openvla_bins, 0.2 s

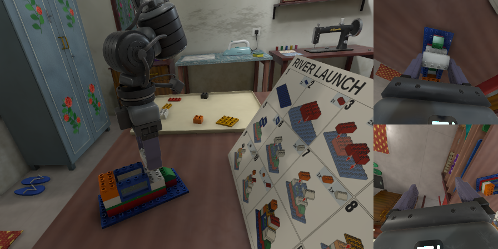R -469 -10 424, 9 89 45, 93 -23 28, 94. L -81 63 443, 8 89 45, 43 37 -82, 62. Base. Camera 351, -9 -89 -45

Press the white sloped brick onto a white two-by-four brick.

128 128 128 128 128 128 255 128 130 128 128 128 128 139 128 128 128
